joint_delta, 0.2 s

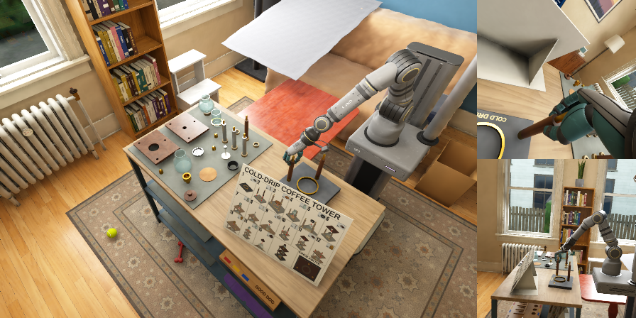R joints 2 21 -27 122 -117 -5 128, 456 -201 153, 0 1 -100, 83 -55 -1, 13, tips 13 25 104, 17 51 106, 3 48 105. Torso joints 586. Base. Camera 1162 181 1063, -47 -46 -75, -70 72 -1

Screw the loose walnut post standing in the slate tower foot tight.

R187628189490462434792487t501512496i499491497m500498498 B500500500
